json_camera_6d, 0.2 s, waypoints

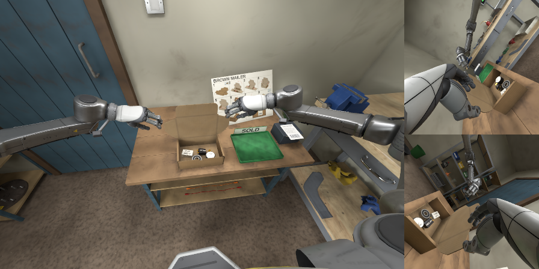R 145 -87 687, -48 28 83, -88 -15 -45, 45, tips 14 20 134, 26 82 135, 7 81 135, -11 43 71. L -215 -34 653, 39 34 86, -92 23 32, 46, tips 14 -20 134, 26 -82 135, 7 -82 135, -11 -43 72. Base. Head -9 46. Camera 668, 0 -69 -72
{"right": {"position": [0.145, -0.087, 0.687], "rotation": [0.005, 0.947, -0.321, -0.879, -0.149, -0.453], "gripper": 0.045, "thumb": [0.014, 0.020, 0.134], "index": [0.026, 0.082, 0.135], "middle": [0.007, 0.081, 0.135], "ring": [-0.011, 0.043, 0.071]}, "left": {"position": [-0.215, -0.034, 0.653], "rotation": [0.090, 0.912, -0.401, -0.918, 0.232, 0.320], "gripper": 0.046, "thumb": [0.014, -0.020, 0.134], "index": [0.026, -0.082, 0.135], "middle": [0.007, -0.082, 0.135], "ring": [-0.011, -0.043, 0.072]}, "base": [0.000, 0.000, 0.000], "head": [-0.165, 0.799]}

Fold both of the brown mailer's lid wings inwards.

{"right": {"position": [0.143, -0.104, 0.700], "rotation": [0.195, 0.959, -0.204, -0.797, 0.033, -0.603], "gripper": 0.045, "thumb": [0.014, 0.020, 0.134], "index": [0.026, 0.082, 0.135], "middle": [0.007, 0.081, 0.135], "ring": [-0.011, 0.043, 0.071]}, "left": {"position": [-0.195, -0.058, 0.660], "rotation": [-0.041, 0.965, -0.257, -0.883, 0.085, 0.461], "gripper": 0.046, "thumb": [0.013, -0.020, 0.134], "index": [0.026, -0.082, 0.135], "middle": [0.007, -0.082, 0.135], "ring": [-0.011, -0.043, 0.072]}, "base": [0.000, 0.000, 0.000], "head": [-0.165, 0.799]}
